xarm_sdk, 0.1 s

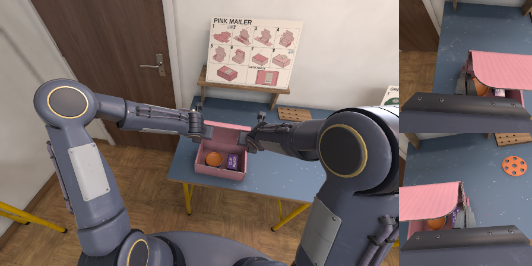R 529 -114 173, 55 -2 -84, -4 -100 -1, 3. L 541 92 174, 56 -3 -83, -5 -100 1, 3. Base. Head 10 48. Camera 50 14 742, 66 12 -74, 17 -98 0
right.set_servo_cartesian([529.3, -113.8, 173.3, -179.5, -33.4, -2.7])
right.set_gripper_position(21)
left.set_servo_cartesian([541.3, 92.0, 174.4, 179.7, -33.9, -2.9])
left.set_gripper_position(20)
base.move(0.0, 0.0, 0.0)
head.move(10.0, 48.0)

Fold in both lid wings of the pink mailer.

right.set_servo_cartesian([517.4, -108.6, 160.4, -178.7, -40.2, -8.8])
right.set_gripper_position(28)
left.set_servo_cartesian([528.3, 87.9, 163.6, 178.5, -40.4, 2.8])
left.set_gripper_position(28)
